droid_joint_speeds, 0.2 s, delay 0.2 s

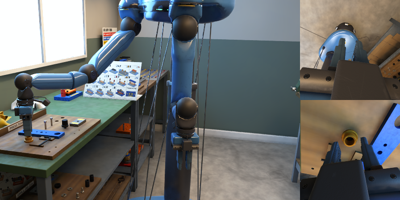R joints -8 44 52 0 -96 27, 674 -127 916, 0 0 -100, -32 -95 0, 43. L joints 51 -7 120 0 -113 9, 269 450 878, 0 1 -100, 87 -50 0, 21. Torso joints 712. Base. Camera 958 1165 1376, -58 -78 -24, -81 59 2

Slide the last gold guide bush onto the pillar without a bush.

[0.00, 0.03, -0.21, 0.00, 0.18, 0.00, 0.54, 0.00, 0.00, -0.01, 0.00, 0.00, 0.00, 0.78, 0.000, 0.000, 0.000, 0.00]
